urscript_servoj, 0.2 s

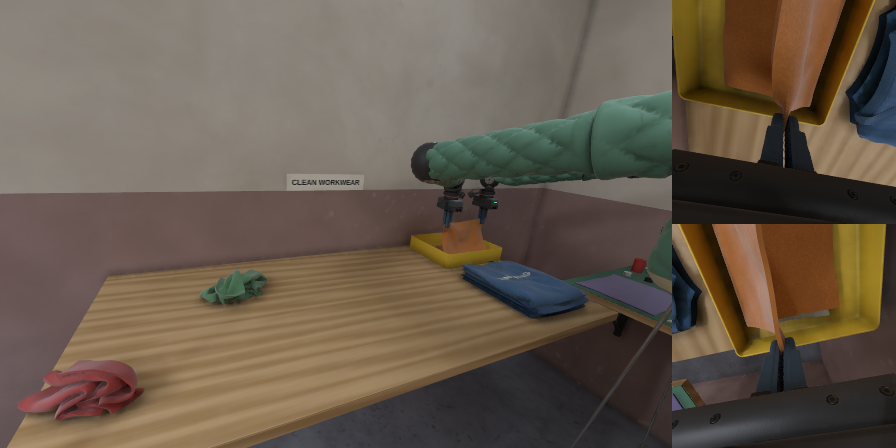R joints 82 42 -97 77 86 -76 -54, 921 -326 176, 0 0 -100, 100 0 0, 3. L joints 79 12 -94 69 82 -80 -32, 905 -85 177, 0 0 -100, -100 0 0, 4. Torso joints 833. Base. Camera -83 925 531, 87 -40 -28, -40 -91 7
servoj([1.4275, 0.7294, -1.6972, 1.3417, 1.5020, -1.3250, -0.9422]) # right
rq_move(249) # right
servoj([1.3858, 0.2046, -1.6364, 1.1966, 1.4346, -1.3984, -0.5627]) # left
rq_move(245) # left
set_torso([0.833])
set_base([0.000, 0.000, 0.0000])

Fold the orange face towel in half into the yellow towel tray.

servoj([1.4135, 0.6991, -1.6940, 1.2801, 1.5033, -1.3147, -0.9721]) # right
rq_move(253) # right
servoj([1.3830, 0.1831, -1.6545, 1.1393, 1.4405, -1.3753, -0.5953]) # left
rq_move(249) # left
set_base([0.000, 0.000, -0.0001])
